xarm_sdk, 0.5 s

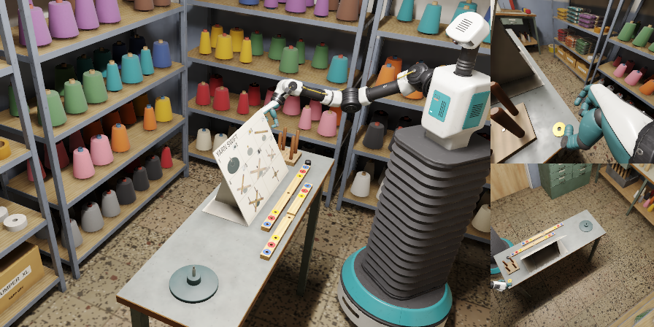R 574 -490 75, 11 48 -87, 97 -22 0, 27, tips 16 18 106, 16 76 107, 6 44 74, -10 40 66, -22 39 60. Base. Camera 1501 1158 1044, -38 -76 -52, -91 42 6
arm.set_servo_cartesian([573.5, -490.4, 75.5, 179.8, -29.3, 77.2])
arm.set_gripper_position(239)
arm.move_thumb(16.4, 17.7, 106.3)
arm.move_index(16.2, 75.7, 107.3)
arm.move_middle(6.5, 43.8, 74.0)
arm.move_ring(-9.7, 40.0, 65.8)
arm.move_little(-21.6, 39.2, 59.5)
base.move(0.0, 0.0, 0.0)

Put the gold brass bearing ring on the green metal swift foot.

arm.set_servo_cartesian([581.5, -489.7, 71.2, 180.2, -29.2, 77.1])
arm.set_gripper_position(242)
arm.move_thumb(16.3, 17.7, 106.3)
arm.move_index(15.8, 75.8, 107.3)
arm.move_middle(6.3, 43.8, 74.0)
arm.move_ring(-9.7, 40.8, 65.4)
arm.move_little(-21.2, 39.1, 58.9)
base.move(-8.3, -1.0, 0.0)
